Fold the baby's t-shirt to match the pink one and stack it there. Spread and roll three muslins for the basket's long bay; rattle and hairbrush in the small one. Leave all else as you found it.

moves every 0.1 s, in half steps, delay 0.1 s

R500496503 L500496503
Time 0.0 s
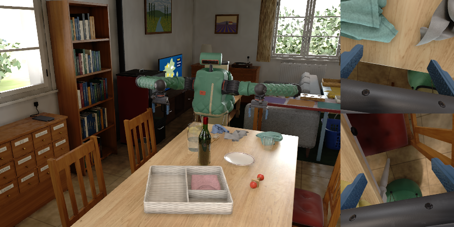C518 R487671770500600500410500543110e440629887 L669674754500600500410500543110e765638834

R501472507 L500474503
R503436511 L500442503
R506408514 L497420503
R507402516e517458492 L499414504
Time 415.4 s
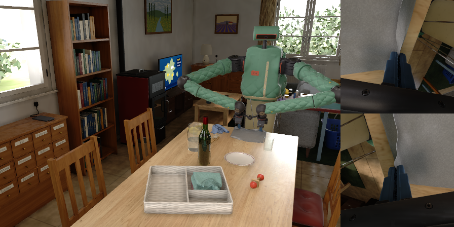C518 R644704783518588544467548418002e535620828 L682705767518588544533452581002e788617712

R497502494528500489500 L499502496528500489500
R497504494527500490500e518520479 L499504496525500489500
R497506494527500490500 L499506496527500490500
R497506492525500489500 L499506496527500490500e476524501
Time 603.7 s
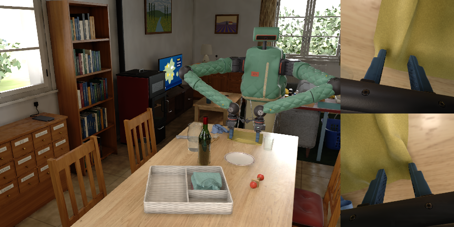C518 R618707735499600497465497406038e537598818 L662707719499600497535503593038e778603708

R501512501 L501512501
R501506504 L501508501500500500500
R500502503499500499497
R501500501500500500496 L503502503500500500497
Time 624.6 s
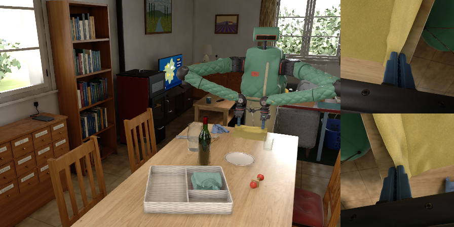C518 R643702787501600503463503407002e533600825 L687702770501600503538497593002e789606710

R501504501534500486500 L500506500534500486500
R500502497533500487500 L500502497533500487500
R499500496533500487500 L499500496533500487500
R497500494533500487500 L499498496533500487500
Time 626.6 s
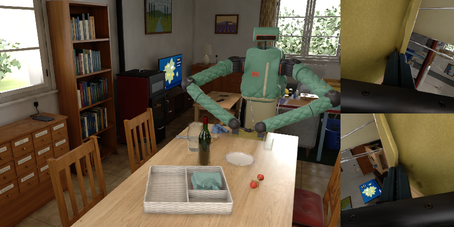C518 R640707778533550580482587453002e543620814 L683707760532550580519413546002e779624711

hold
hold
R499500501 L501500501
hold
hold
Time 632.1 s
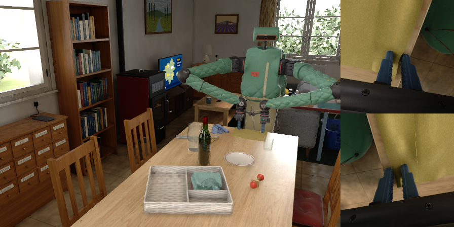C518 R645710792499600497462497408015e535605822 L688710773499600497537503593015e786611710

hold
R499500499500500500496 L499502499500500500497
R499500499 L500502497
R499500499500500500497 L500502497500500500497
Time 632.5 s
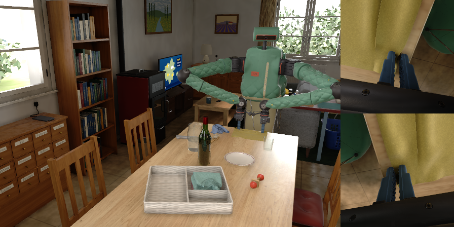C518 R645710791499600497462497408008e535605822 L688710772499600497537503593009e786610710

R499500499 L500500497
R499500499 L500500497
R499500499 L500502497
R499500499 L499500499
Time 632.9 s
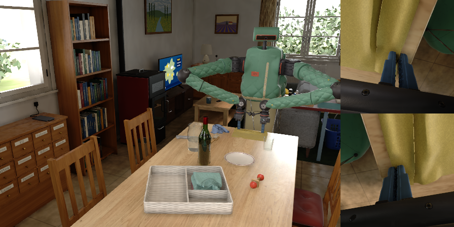C518 R644710790499600497462497408003e535605823 L687710771499600498538503593007e786610710

hold
R500498500 L500498500
R501492504 L503494503
R501488507 L503490506
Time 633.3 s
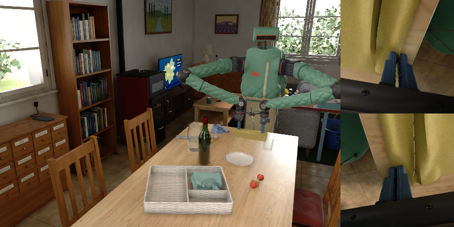C518 R644710790499600497462497408003e535604822 L687710771499600498538503593006e786610710

L503490506500500500495
hold
hold
hold
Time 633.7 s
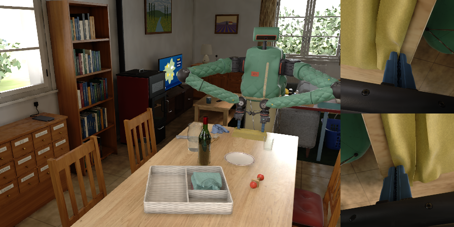C518 R644709790499600497462497408002e535604823 L687709771499600498537503593002e787609710

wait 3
L501498504
R501496504
hold
hold
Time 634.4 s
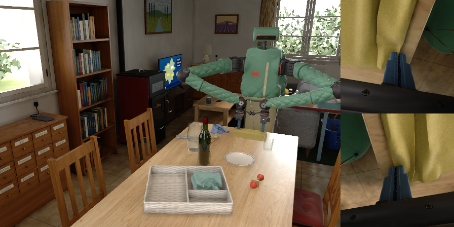C518 R644709790499600497462497408002e535604823 L687709772499600498537503593002e787609710

hold
R501484501501500499500 L501484504501500499500
R503470503506500497500 L503468508504500499500
R501462501 L503462508504500499500
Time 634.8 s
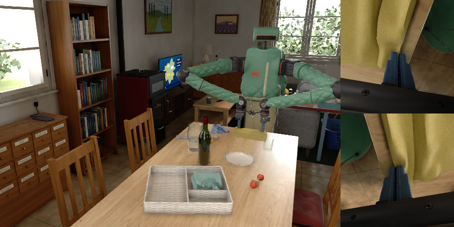C518 R645707790500600498462498407002e534603823 L687707772499600499538502593002e787609710

R500466503504500499500 L503466506504500499500
R500482503514498494500 L501482504514500494500
R500500503527498490500e503490494 L501500504525500489500e501490499
R500506500531500489500 L500508500531500486500
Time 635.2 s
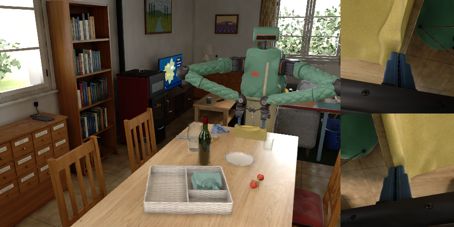C518 R645702791503600507463507407002e533599824 L688702773503600507537493592002e788605710

R500506497533502487500 L500506500533500487500
R499504496533500487500 L499504499533500487500
R497500494533500487500 L497500494533500487500
R497500494533500487500 L497498492533500487500
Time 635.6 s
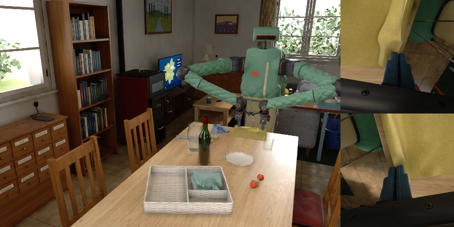C518 R644703790512595530465532412002e534599823 L687704772512595530535467588002e789606710

R497500492533500487500e513524484 L496498490533500487500
R496500487533500487500e511522483 L494500489533500487500
R494502486531500486500e514530483 L494502486533500487500
R494502486533500487500e516536482 L494502486533500487500
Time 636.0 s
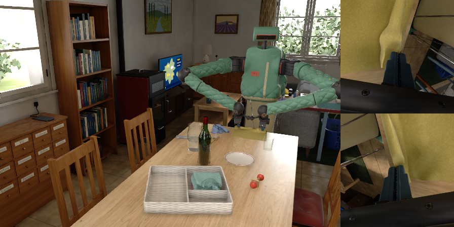C518 R643704788520585549468553422002e536603821 L687704770520585549532447578002e788609710

R493498484533500487500e518534479 L493500484533500487500
R494504483530500487500 L493504484530500487500
R493506482527500487500 L494506483525500489500
R493508484525500489500 L494508483524500490500e467532501
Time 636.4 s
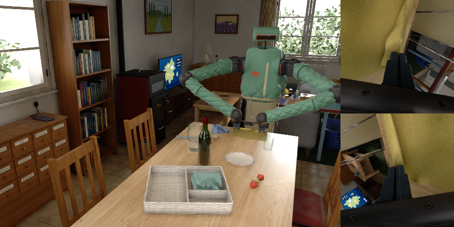C518 R642705783528566569475575438002e539610817 L685705766528566570525425561002e784616711

R493508484525500492500 L493506482524500490500e465532501
R492508480520500494500 L492508480520500492500e465530501
R490508479514500494500 L492508480516500493500e467526501
R494504489 L494504489
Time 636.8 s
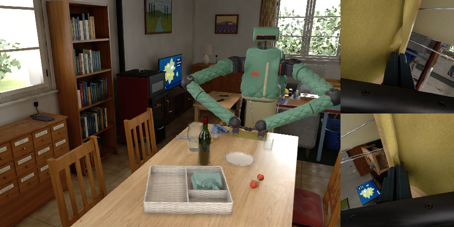C518 R640707779532552579480585452002e543617813 L683707761532552579520415548002e779621711

R499500499
hold
hold
hold
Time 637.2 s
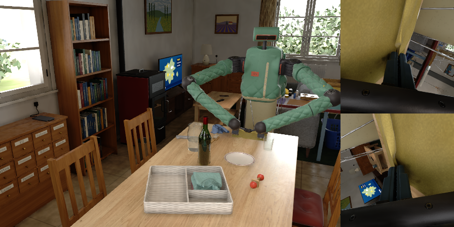C518 R639707778533550580481586453002e544618813 L683708760532550580519414547002e778623711

R497496494496500501500 L497496492494500503500
R494494486490500504500 L494492486490500504500
R492494483489500506500 L493494484490500504500
R493498484490500504500 L493498484492500503500
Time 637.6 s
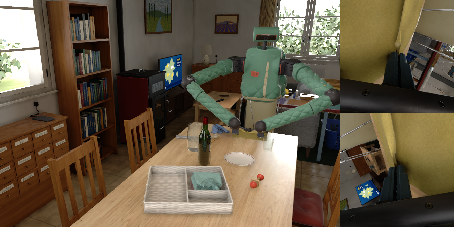C518 R639707776532554578480584450002e544617813 L682707758531554578520416550002e778621711

L496498490494500503500
hold
L501498501
hold
R500496500500500500506
R500494503
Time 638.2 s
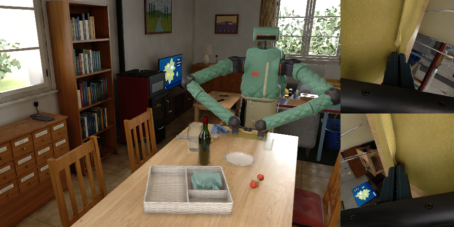C518 R638707774531557576478582447002e543616813 L681707756530557576522418553002e778620710

R501494504500500500511
R503494506
R501492504500500500505
R497492494e507498490
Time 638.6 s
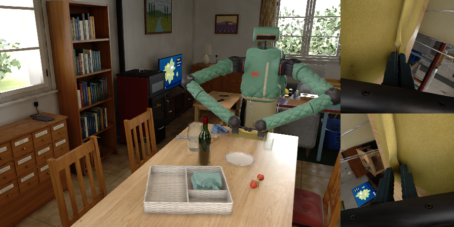C518 R638707774531557576479582447013e543615813 L681707756530557576522418553002e778620710

R494492486499500501504e510492484
R494492483490500504500e507488487
R494492486482500507500e499486499
R496490493476500510500
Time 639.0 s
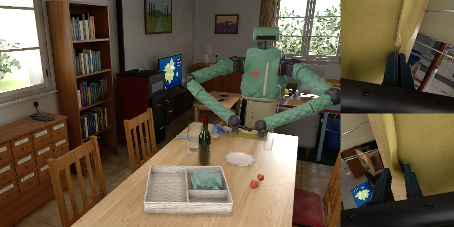C518 R637705772531558575478581446022e543613812 L681707756530557576522418553002e778620710

R499490501475500511504
R503490506473500510500
R501490504473500510500
R501490504473500510500e493474507
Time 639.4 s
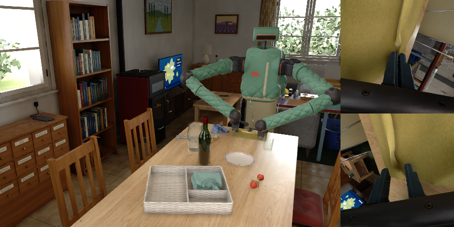C518 R637704771526572564472569433026e540607815 L681707756530557576522418553002e778620710

R501490504475500511504e494470503
R501488504475500511500
R501490504476500510500
R501490501484500504500
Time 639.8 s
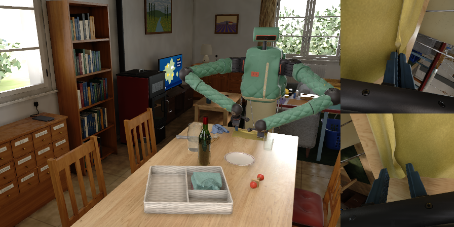C518 R637703771520585548468552421030e538600817 L681707756530557576522418553002e778621710

hold
hold
hold
R504500513487500507500
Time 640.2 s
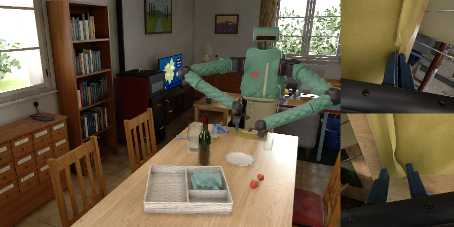C518 R637701771517590541466544417030e537598819 L681707756530557576522418553002e778621710

R510502524475500511500
R511502528470500513500
R511502528470500513500
R510502527470500513500e496488504
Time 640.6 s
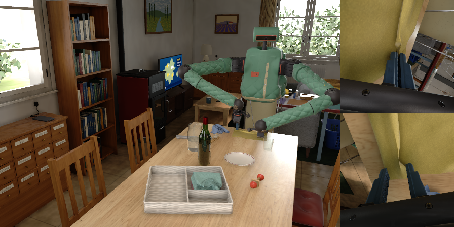C518 R638702775511596527464529411030e536596820 L681707756530557576522418553002e778620710

R510502527469500511500
R510502527467500513500
R510502524472500511500
R508508517482500507500
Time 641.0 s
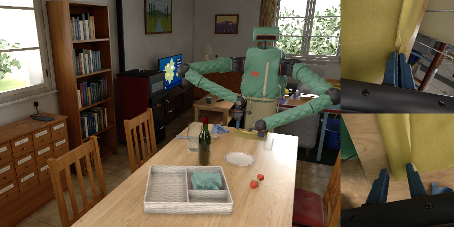C518 R640703780502600504462505408030e535594822 L681707756530557576522418553002e778620710

R504518507 L501496501499500499510
R500524503 L501496501499500499506
R500524500 L501494504500500500508
R501520501e506510492 L503494506
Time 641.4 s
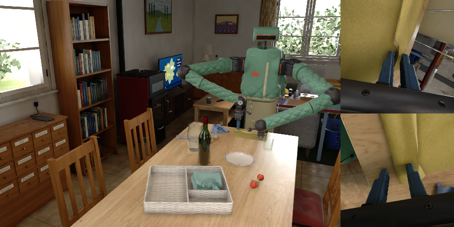C518 R641707782499600496462496407030e535598822 L681707756531558576521418553012e778620710

R501514501 L501492504500500500512
R500506503 L499492496
R500502503 L494492486499500501504
L493492482490500504500e487488496
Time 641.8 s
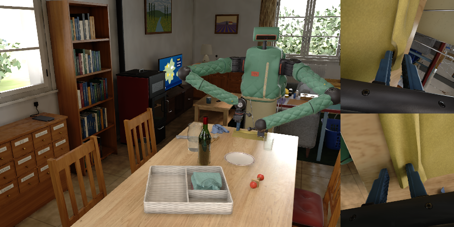C518 R641710782499600497462496407030e536599821 L681706756531557576521418553018e778620710

L493492484482500507500
L496490493477500508500
L501488501476500510504
L503490506475500511500
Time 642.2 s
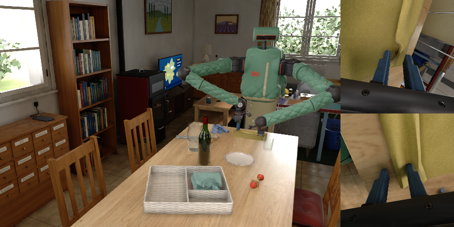C518 R641710782499600496462496407030e536600821 L680705753528567569525425562022e779615710

L501490504472500511500
L501490504473500510500e506472497
L501490504475500511504e506470497
L500490503475500511500e507476499
